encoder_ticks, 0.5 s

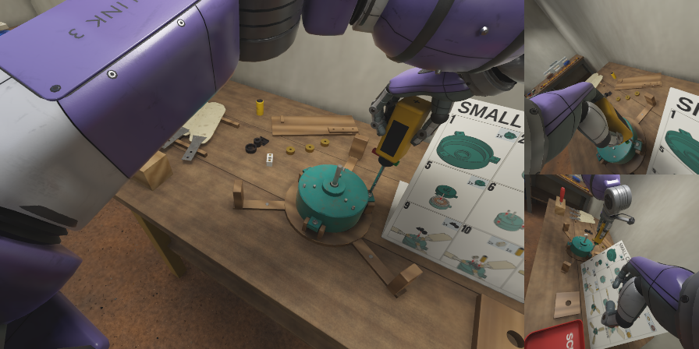R joints 101 75 -42 98 108 -89 -25, 463 -332 322, 0 0 -100, 61 79 0, 16, tips 17 25 106, 17 69 108, 6 44 74, -10 40 66. L joints 133 4 -103 73 78 -108 134, 580 29 230, 7 -1 -100, -34 -94 -2, 36, tips 15 -19 125, 20 -71 126, 4 -70 125, -12 -66 122. Torso joints 409. Base. Head 32 47. Camera 161 43 489, 58 36 -73, 53 -85 0
3201,2898,1568,3169,3276,1037,1758,16,17,25,106,17,69,108,6,44,74,-10,40,66,3560,2099,875,2881,2941,819,3578,36,15,-19,125,20,-71,126,4,-70,125,-12,-66,122,409,0,0,2048,2415,2582

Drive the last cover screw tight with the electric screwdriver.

3200,2899,1568,3170,3277,1038,1758,16,17,25,106,17,69,108,6,43,74,-10,40,66,3550,2097,872,2874,2933,829,3570,21,16,-46,118,20,-55,122,5,-62,123,-11,-62,121,410,0,0,2048,2415,2582
